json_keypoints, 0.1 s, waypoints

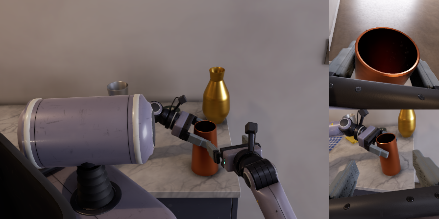R 482 7 253, 49 83 -26, 86 -50 1, 94. L 598 176 142, 47 -82 -33, -87 -50 -1, 84. Camera -190 -508 857, 57 65 -50, 74 -67 -4
{"right": {"points": [423.9, -93.6, 283.7, 433.2, 35.2, 252.8, 531.7, -22.1, 253.4]}, "left": {"points": [542.0, 273.8, 182.1, 553.6, 150.1, 141.9, 643.4, 201.6, 142.6]}}

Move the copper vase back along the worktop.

{"right": {"points": [423.4, -94.0, 283.2, 432.5, 34.9, 252.4, 531.1, -22.4, 252.7]}, "left": {"points": [541.2, 274.2, 188.1, 557.9, 153.0, 147.6, 638.9, 200.0, 148.8]}}
